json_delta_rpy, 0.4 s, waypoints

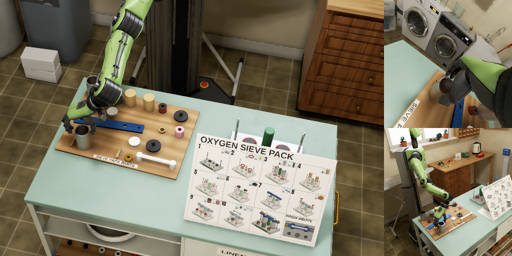R 373 -716 95, 0 0 -100, -69 -73 0, 60, tips 15 9 125, 24 84 125, 7 85 125, -10 40 66. Base. Camera 1471 -1108 1500, -50 39 -78, 58 81 4

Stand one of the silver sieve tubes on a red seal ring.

{"arm": {"position": {"x": 0.3, "y": -0.4, "z": -7.9}, "rotation": {"roll": 0.0, "pitch": -0.1, "yaw": 0.8}, "thumb": {"thumb_x": 0.0, "thumb_y": -0.2, "thumb_z": 0.0}, "index": {"index_x": 0.0, "index_y": 0.2, "index_z": 0.0}, "middle": {"middle_x": 0.0, "middle_y": 0.2, "middle_z": 0.0}, "ring": {"ring_x": 0.0, "ring_y": 0.0, "ring_z": -0.5}}}
